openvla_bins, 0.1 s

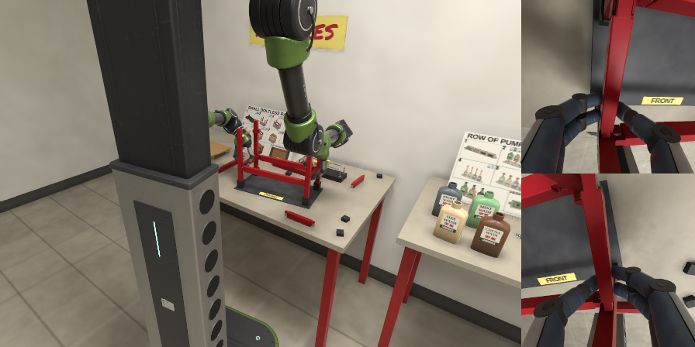R 234 6 1359, -14 89 43, 82 34 -46, 11, tips 0 -16 146, 12 11 146, -12 12 145. L -78 -49 1512, 7 96 28, 89 7 -46, 11, tips 0 14 145, 12 -14 145, -12 -14 145. Base. Camera 1477, 1 -90 -44

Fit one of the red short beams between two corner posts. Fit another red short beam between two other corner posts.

127 128 128 128 124 126 0 128 128 128 128 128 128 128 128 128 128 128 128 128 128 128 0 128 128 128 128 128 128 128 128 128 128 128 128
